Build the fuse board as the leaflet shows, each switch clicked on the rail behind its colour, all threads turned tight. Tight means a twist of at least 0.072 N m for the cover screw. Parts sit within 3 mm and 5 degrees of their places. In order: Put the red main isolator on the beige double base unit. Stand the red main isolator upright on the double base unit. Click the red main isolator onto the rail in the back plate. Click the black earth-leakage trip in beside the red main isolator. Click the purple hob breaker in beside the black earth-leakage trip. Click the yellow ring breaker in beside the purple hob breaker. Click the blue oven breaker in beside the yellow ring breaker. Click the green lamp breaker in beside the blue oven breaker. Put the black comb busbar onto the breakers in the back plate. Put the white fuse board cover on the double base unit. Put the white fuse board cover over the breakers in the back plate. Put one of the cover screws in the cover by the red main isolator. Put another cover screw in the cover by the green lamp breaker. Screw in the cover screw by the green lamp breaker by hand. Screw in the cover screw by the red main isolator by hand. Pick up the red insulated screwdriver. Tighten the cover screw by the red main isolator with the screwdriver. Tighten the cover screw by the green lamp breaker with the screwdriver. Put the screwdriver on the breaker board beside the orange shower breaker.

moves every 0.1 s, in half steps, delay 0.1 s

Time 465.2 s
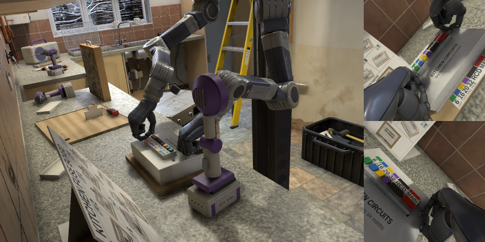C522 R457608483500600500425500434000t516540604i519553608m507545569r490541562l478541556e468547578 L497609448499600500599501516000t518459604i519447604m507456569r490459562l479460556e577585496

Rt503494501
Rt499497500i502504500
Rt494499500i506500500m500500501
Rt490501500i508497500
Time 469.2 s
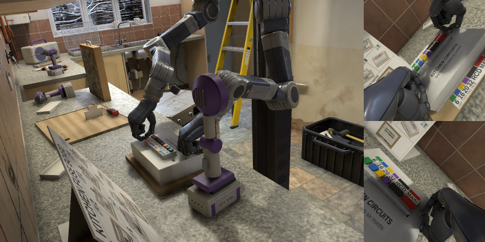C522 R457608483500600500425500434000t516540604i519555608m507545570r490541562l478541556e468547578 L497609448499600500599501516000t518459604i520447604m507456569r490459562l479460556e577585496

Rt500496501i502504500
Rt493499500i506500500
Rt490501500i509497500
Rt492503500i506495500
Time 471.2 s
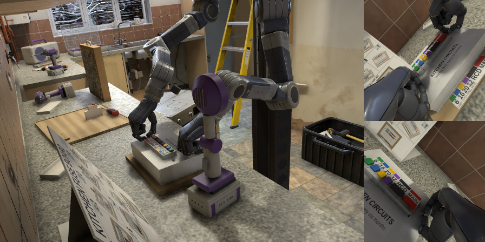C522 R458608482500600500425500434000t518536605i518557608m507545570r490541562l478541556e468547578 L497609448499600500599501516000t518459604i519447604m507456569r490459562l479460556e577585496

Rt495499500i505501500
Rt491501500i508498500
Rt491502500i508496500
Rt495503500i504495500
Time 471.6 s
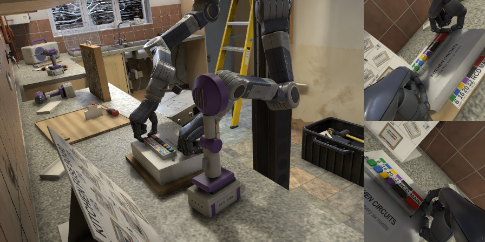C522 R458608482500600500425500434002t512535605i525559608m507545570r490541562l478541556e468547578 L497609448499600500599501516000t518459604i519447604m507456569r490459562l479460556e577585496

Rt501505499i499494499
Rt504507499i495492498
Rt505507498i495492497
Rt504503500
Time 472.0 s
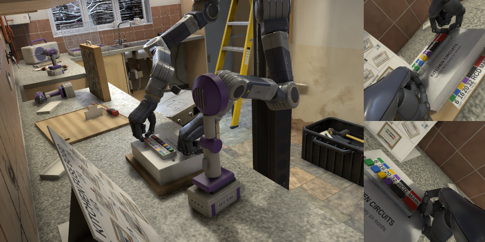C522 R457607482500600500425500434000t511541604i525553609m507545570r490541562l478541556e468547578 L497609448499600500599501516000t518459604i519447604m507456569r490459562l479460556e577585496

Rt504502499i497495497
Rt505502499i497496497
Rt506502498i497496497
Ri497496497
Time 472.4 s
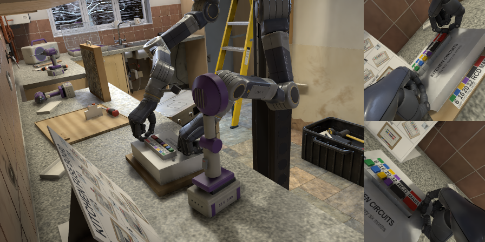C522 R457607482500600500425500434000t512541605i523554609m507545570r490541562l478541556e468547578 L497609448499600500599501516000t518459604i519447604m507456569r490459562l479460556e577585496

Rt506502498
Rt506502498
Ri499496498
Rt505502499
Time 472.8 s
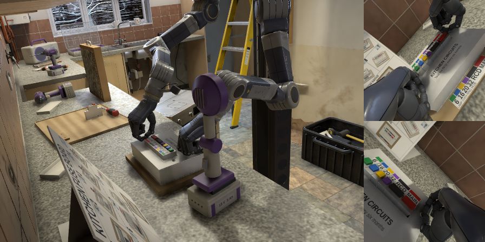C522 R457608483500600500425500434000t515541604i520553608m507545570r490541562l478541556e468547578 L497609448499600500599501516000t518459604i519447604m507456569r490459562l479460556e577585496

Rt503495501i498504501
Rt504493501i499508501
Rt503494501
Rt499497500i503503500
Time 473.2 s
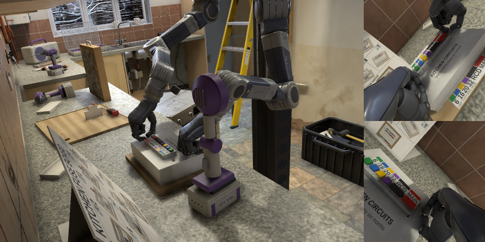C522 R458608482500600500425500434001t517536605i518558608m507545570r490541562l478541556e468547578 L497609448499600500599501516000t518459604i519447604m507456569r490459562l479460556e577585496

Rt492500500i507499500
Rt490502501i509496500
Rt493503501i505496500
Rt499504500i501495499
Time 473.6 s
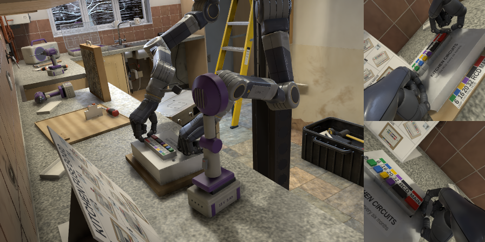C522 R458608482500600500425500434001t509536605i527558609m507545570r490541562l478541556e468547578 L497609448499600500599501516000t518459604i519447604m507456569r490459562l479460556e577585496

Rt504506499i497493498
Rt506507498i495491497
Rt505504499i496494498
Rt504502499
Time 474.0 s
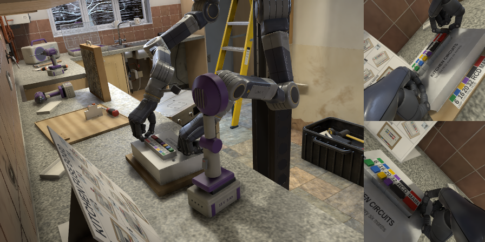C522 R457607482500600500425500434000t512541605i525553608m507545570r490541562l478541556e468547578 L497609448499600500599501516000t518459604i519447604m507456569r490459562l479460556e577585496

hold
Rt505502498i497496497
Rt506502498
Ri496496497
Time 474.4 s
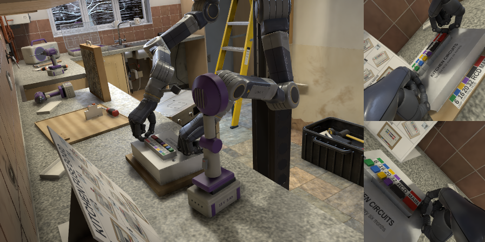C522 R457607482500600500425500434000t512541604i523554609m507545570r490541562l478541556e468547578 L497609448499600500599501516000t518460604i519447604m507456569r490459562l479460556e577585496

Rt506502498
Rt506502499
hold
Rt503495501i499503501
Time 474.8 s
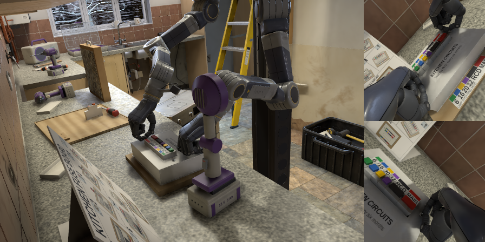C522 R457608483500600500425500434000t515541604i519553607m507545570r490541562l478541556e468547578 L497609448499600500599501516000t518460604i519447604m507456569r490459562l479460556e577585496

Rt504494501i499507501 L502516503
Rt503493501i499507501
Rt501495501i502504500
Rt495499500i506500500
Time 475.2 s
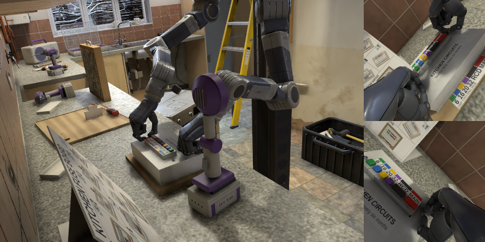C522 R458607482500600500425500434002t518535605i518559608m507545570r490541562l478541556e468547578 L497609448499600500599501516000t518459604i519447604m507456569r490459562l479460556e577585496

Rt491501500i508497500
Rt491503500i506497500
Rt496504500i503496499
Rt501506500i498494499 L504514502
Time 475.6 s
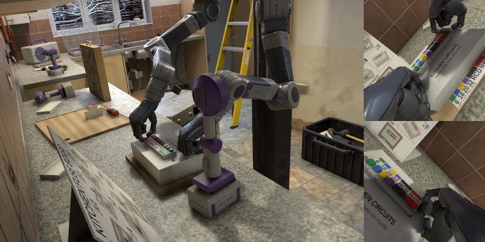C522 R458608482500600500425500434001t510535605i526557609m507545570r490541562l478541556e468547578 L497609448499600500599501516000t518460604i519447604m507456569r490459562l479460556e577585496

Rt506507499i496491498
Rt506505499i495493498
hold
Rt504502499
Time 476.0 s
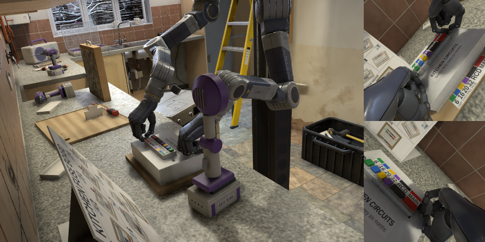C522 R457607482500600500425500434000t511541605i524553609m507545570r490541562l478541556e468547578 L497609448499600500599501516000t518460604i519447604m507456569r490459562l479460556e577585496

Rt505501499
Ri498496497
Rt506501499i497496497
hold
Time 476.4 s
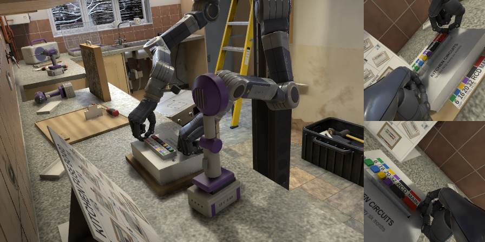C522 R457607482500600500425500434000t513541604i522554609m507545570r490541562l478541556e468547578 L497609448499600500599501516000t518460604i519447604m507456569r490459562l479460556e577585496

Rt506502498
Ri499496498
Rt504496501i499502501
Rt504494501i499505501
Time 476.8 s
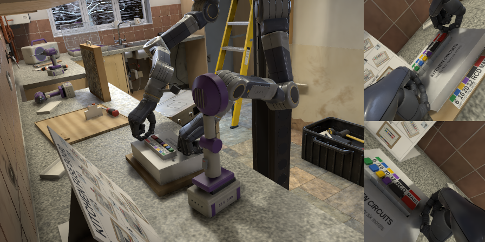C522 R457608483500600500425500434000t515541604i519553608m507545570r490541562l478541556e468547578 L497609448499600500599500516000t518460604i519447604m507456569r490459562l479460556e577585496

Rt504494501i499507501
Rt502495501i500505500
Rt497498501i504502500
Rt492500500i508498500
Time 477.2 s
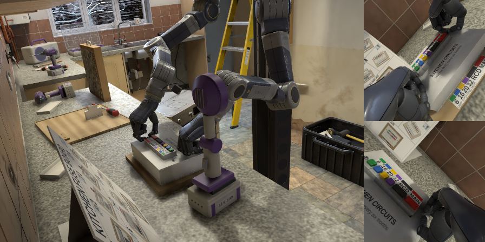C522 R458608482500600500425500434003t518534605i519559608m507545570r490541562l478541556e468547578 L497609448499600500599501516000t518459604i519447604m507456569r490459562l479460556e577585496

Rt490502500i508496500
Rt494503500
Rt500505500i500495499
Rt504507499i496492498
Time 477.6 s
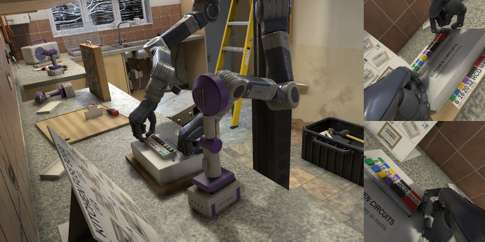C522 R457608482500600500425500434000t508536605i528557609m507545570r490541562l478541556e468547578 L497609448499600500599501516000t518460604i519447604m507456569r490459562l479460556e577585496

Rt506507498i495491497
Rt505504499i496494498
Rt504502499
Ri497495497
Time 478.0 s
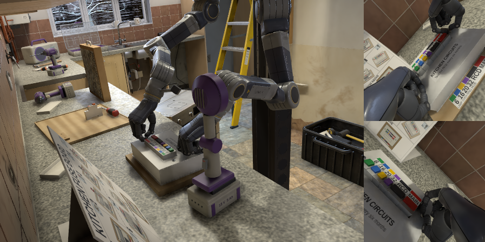C522 R457607482500600500425500434000t512542604i525553609m507545570r490541562l478541556e468547578 L497609448499600500599501516000t518460604i519447604m507456569r490459562l479460556e577585496

Rt505501499i497495497
Ri496495496
Rt506501499
Rt506502498
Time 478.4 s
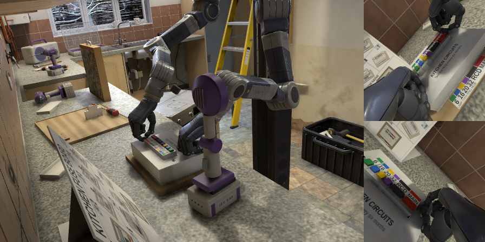C522 R457607482500600500425500434000t513541604i521554609m507545570r490541562l478541556e468547578 L497609448499600500599501516000t518460604i519447604m507456569r490459562l479460556e577585496

Rt506502498i499496498
Ri500497499
Rt503495501i499504501
Rt504493501i499507501
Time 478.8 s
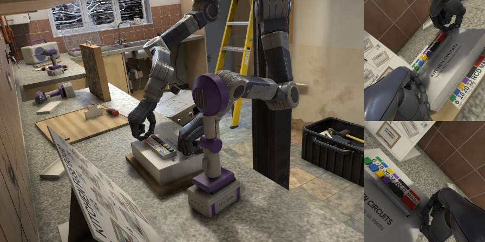C522 R457608483500600500425500434000t516541604i519552608m507545570r490541562l478541556e468547578 L497609448499600500599500516000t518460604i519447604m507456569r490459562l479460556e577585496

Rt503493501i499507501
Rt500496501i503504500
Rt493499501i506500500
Rt490502501i508497500
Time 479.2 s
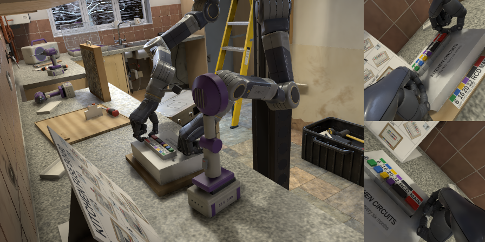C522 R458608482500600500425500434003t517534605i520560608m507545570r490541562l478541556e468547578 L497609448499600500599501516000t518459604i519447604m507456569r490459562l479460556e577585496

Rt492503500i506496500
Rt498504500i502495500
Rt503506498i498493498
Rt506507498i495491497
